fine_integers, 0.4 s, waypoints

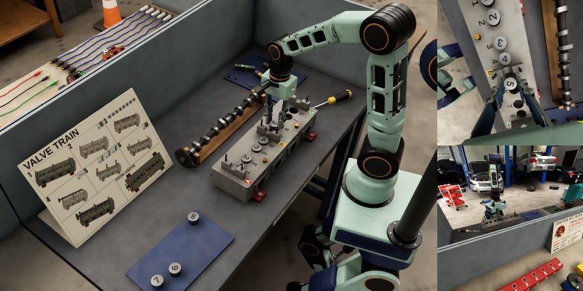R 357 -168 146, -1 0 -100, 95 -30 -1, 32. Base. Camera 168 913 1140, 24 -66 -72, -94 -34 0
35746,-16771,14571,-25264,-18523,140,3231,0,0,0

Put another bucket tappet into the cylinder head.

35678,-16583,14171,-25288,-18526,94,2361,-3,12,-2
